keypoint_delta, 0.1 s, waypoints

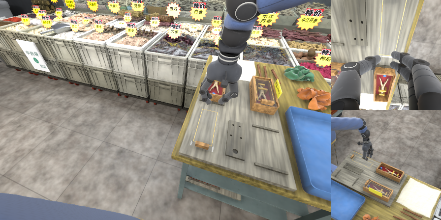R 202 393 477, 4 99 12, -95 0 30, 26, tips 0 -25 177, 15 24 178, -15 23 178. Base. Camera 521, 0 69 72, 100 0 0

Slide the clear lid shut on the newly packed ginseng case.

R480500439496497526504503478t500500500i500500500m500500500 B500501500
